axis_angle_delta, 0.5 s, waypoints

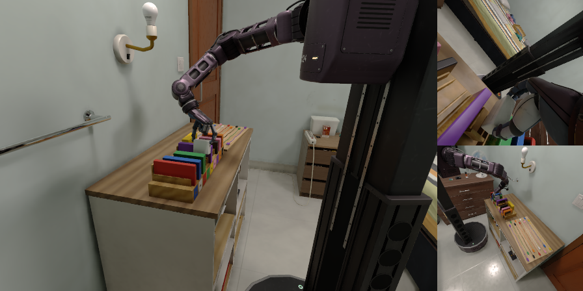R 374 -254 937, 6 18 -98, -96 29 0, 56, tips 13 1 105, 20 70 105, 5 70 105, -9 35 47, -18 35 42. Base. Camera 363 558 1214, -5 -94 -34, -100 5 3

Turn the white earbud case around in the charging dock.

position: -0.1 -0.5 -2.0; rotation: 0.94 -0.35 0.01 7.0; gripper: 4.2; thumb: 0.1 2.9 -0.3; index: -0.1 -1.3 -0.1; middle: 0.0 -1.3 -0.3; ring: 0.0 0.0 0.0; little: 0.0 0.0 0.0
base: 0.0 0.0 0.0
